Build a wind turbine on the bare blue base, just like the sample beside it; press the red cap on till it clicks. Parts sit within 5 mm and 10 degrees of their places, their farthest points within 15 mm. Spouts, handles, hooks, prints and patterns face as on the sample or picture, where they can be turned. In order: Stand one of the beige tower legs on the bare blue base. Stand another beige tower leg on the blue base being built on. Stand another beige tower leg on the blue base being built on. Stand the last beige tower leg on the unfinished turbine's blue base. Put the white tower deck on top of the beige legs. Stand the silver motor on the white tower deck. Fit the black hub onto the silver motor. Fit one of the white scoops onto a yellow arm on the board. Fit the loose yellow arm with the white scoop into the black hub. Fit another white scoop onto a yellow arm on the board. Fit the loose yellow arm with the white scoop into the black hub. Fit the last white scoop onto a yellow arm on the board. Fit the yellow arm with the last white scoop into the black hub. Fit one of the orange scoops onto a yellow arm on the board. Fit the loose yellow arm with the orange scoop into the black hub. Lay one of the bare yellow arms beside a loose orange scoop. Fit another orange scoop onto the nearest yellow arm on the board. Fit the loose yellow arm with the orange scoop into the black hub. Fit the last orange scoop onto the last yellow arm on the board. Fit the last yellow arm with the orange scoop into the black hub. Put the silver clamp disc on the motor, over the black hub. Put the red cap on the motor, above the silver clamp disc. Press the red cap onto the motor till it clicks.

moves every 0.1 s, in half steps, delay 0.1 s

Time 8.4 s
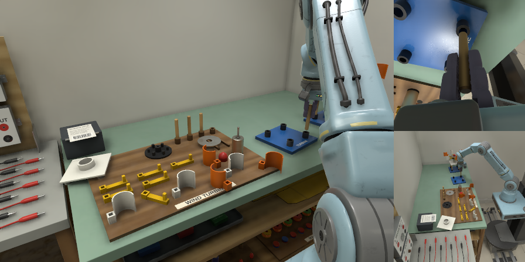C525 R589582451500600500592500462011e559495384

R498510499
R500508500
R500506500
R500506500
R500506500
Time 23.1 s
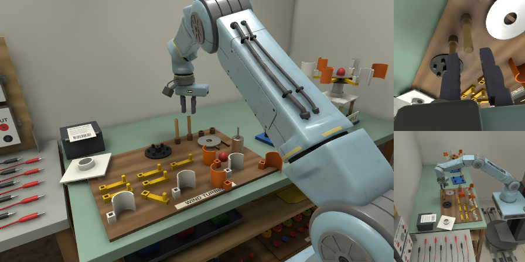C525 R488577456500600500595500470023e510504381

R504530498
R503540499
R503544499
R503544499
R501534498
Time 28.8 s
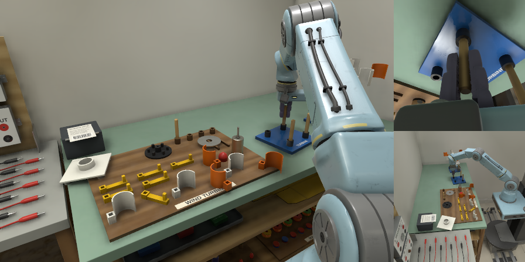C525 R575589469501600500599499486011e556509395

R500520500
hold
hold
R500510500
R500502500500500500512
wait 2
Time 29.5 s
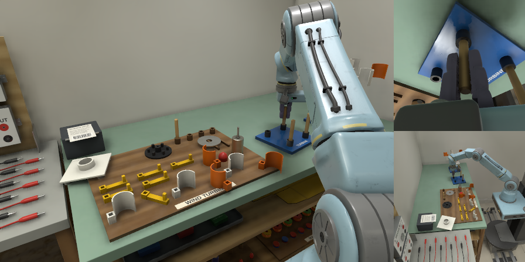C525 R575589469501600500599499486013e556509395

R500500500
R500496500
R497482501
R496460500
R493428500
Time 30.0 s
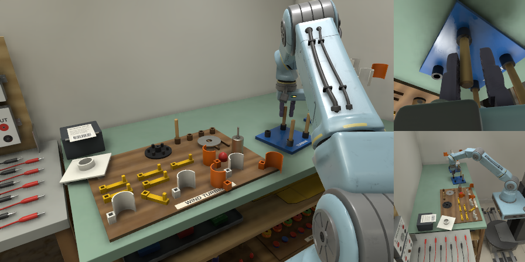C525 R575585469501600500599499486023e556508394

R487402499
R460412492500498500500
R428442487
R398480482499498502500
R381504476499496502500
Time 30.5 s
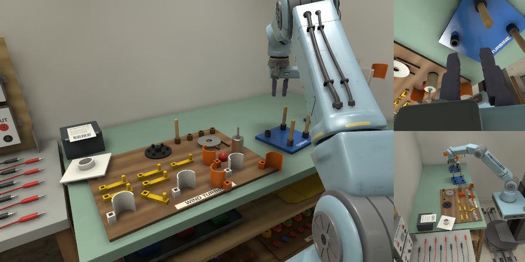C525 R560567467501600500599500487023e548498387

R372514475
R372514475500496500500
R375514475500496500500
R375514475500496500500
R372514475499496502500
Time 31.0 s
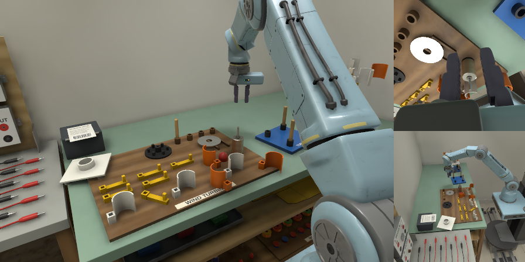C525 R529570460500600500600500491023e534495383

R372516475499496502500
R374516476500496500500
R375514475500496500500
R376514476499496502500
R387512478499496502500
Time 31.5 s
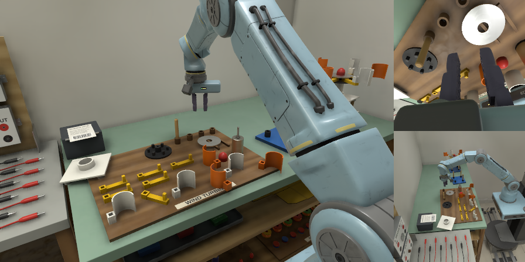C525 R491575452500600500600500495023e514498379

R416510484
R448506489
R477502495
hold
hold
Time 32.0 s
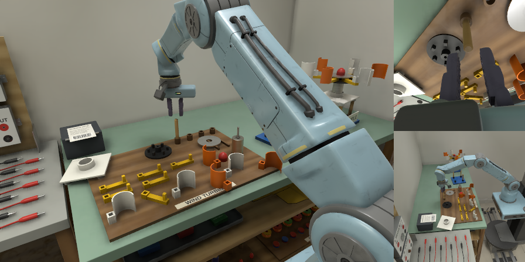C525 R478576449500600500600500496023e508501378

hold
R502508501500498500500
R503518499
R504530500
R504540500
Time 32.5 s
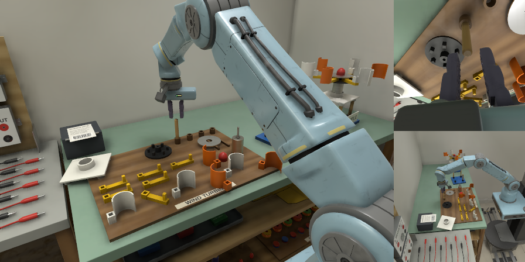C525 R478579449500600499600500497023e508502378

R503544499
R503542499
R501534498
R500522500
R500510500
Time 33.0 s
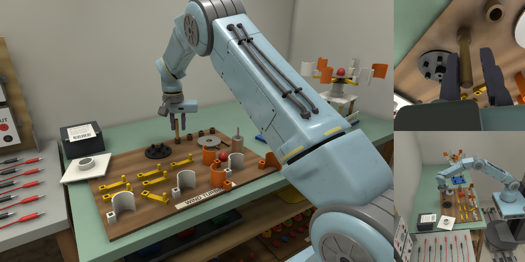C525 R479589449500600499600500497023e507505380

R500504500501500498483
hold
R500500500500500500500
hold
hold
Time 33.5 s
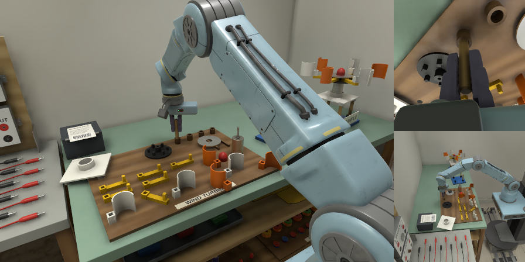C525 R479590449500600500600500497011e507506380

hold
R500496500
R500482500
R502466501
R512450500
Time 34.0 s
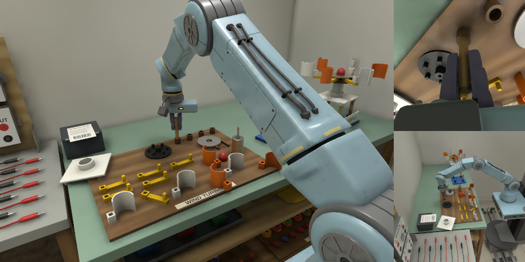C525 R479586449500600500600500497011e507504380

R528442501
R562456505500502500500
R594482508500504500500
R614496509500504500500
R620498508500504500500
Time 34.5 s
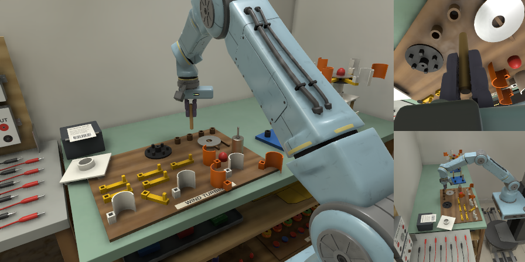C525 R495578451500600500600500495011e515497378

R621498509501506498500
R620498510499506497500
R619498509498504499500
R621498509500504500500
R621498509500506500500
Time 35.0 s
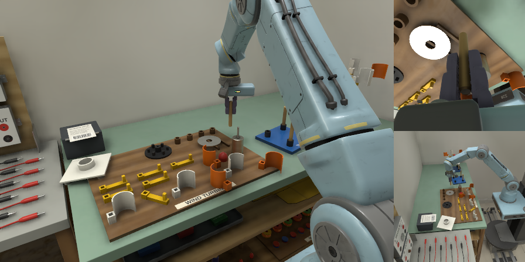C525 R531577454500600500599500490011e534492380

R617498508501506498500
R608504508
R588510505500502500500
R553522505500502500500
R524528503
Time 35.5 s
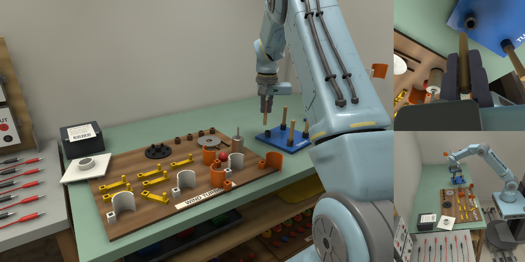C525 R556578456500600500599500487011e545492382

R504518500
hold
R500500500
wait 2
R501504498
R501508498
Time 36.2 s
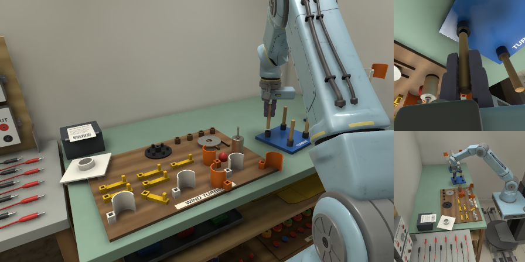C525 R558582456501600500599499486011e546494384

R501508498499500502500e496504502
R500508500
R500506500
R500506500
R500504500
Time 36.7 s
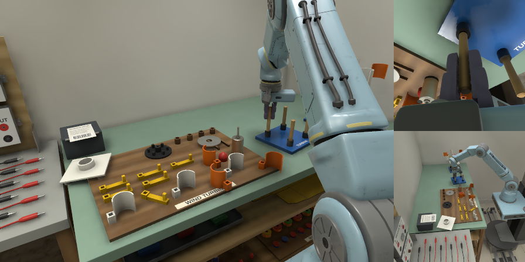C525 R558584455500600500599500487011e546495384

R500506500
R500508500
R500510500
R500512500
R500514500
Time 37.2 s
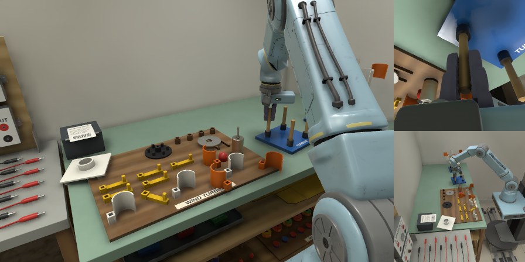C525 R558585455500600500599500487011e546496385

R500516500
R500518500
R500520500
R500520500
R500520500
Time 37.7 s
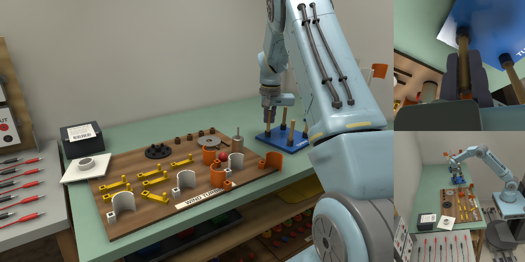C525 R558588455500600500599500486011e546496386

R500520500
R500522500
R500520500
R500500500
hold
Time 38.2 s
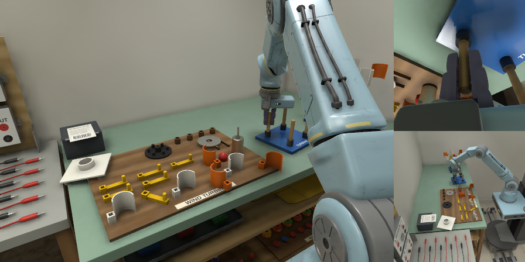C525 R558589455500600500599500487011e546497386

hold
hold
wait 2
R500500500500500500512
hold
hold
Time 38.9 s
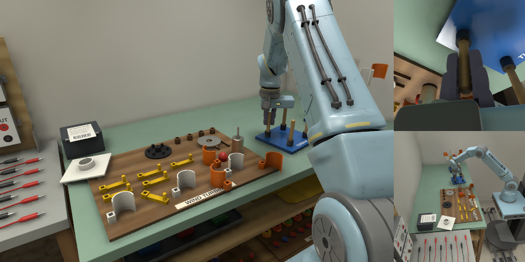C525 R558589455500600500599500487020e546497386

hold
R500496500
R498482499
R496460500
R494434499
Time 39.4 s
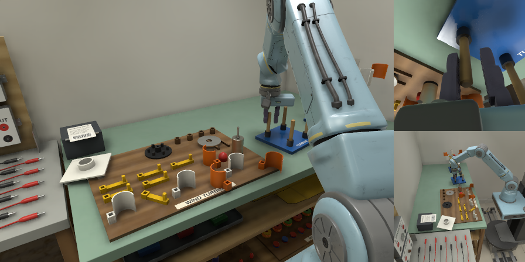C525 R557585455500600500599500486023e545495384

R486422496500500500503
R457444486500498500500
R426476476500496500506
R398500468501494498500
R383510461501494498503
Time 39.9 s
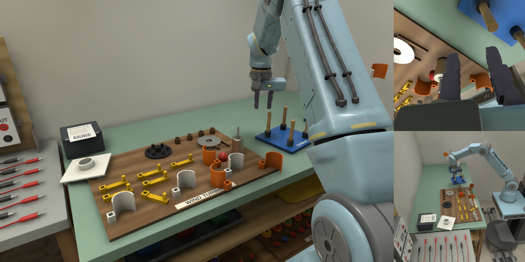C525 R546573452500600500599500488029e541489378

R378512458500494500500
R380514459498494499503
R377514460499494497500
R375514459501492498503
R380512459500492500500
